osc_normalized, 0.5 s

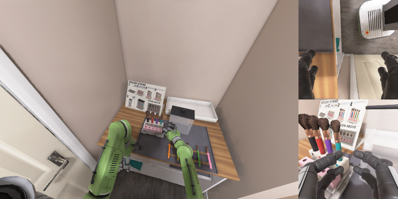R 620 -106 938, 91 32 -25, 33 -94 -1, 19, tips 19 -18 146, 18 17 146, -18 18 146, -18 -18 146. L 365 131 987, 3 -5 -100, -98 20 -4, 126, tips 18 74 147, 18 -74 147, -18 -74 147, -18 74 147. Base. Camera 117 5 1602, 78 5 -62, 6 -100 0

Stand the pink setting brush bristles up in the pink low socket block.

[-0.086, -0.245, -0.034, -0.187, 0.493, -0.233, 0.70, 0.000, 0.000, 0.000, 0.000, 0.000, 0.000, 0.000, 0.000, 0.000, 0.000, 0.000, 0.000, 0.000, 0.000, 0.000, 0.000, 0.000, 0.000, -1.00, 0.000, 0.000, 0.000, 0.000, 0.000, 0.000, 0.000, 0.000, 0.000, 0.000, 0.000, 0.000, 0.000, 0.000, 0.000]
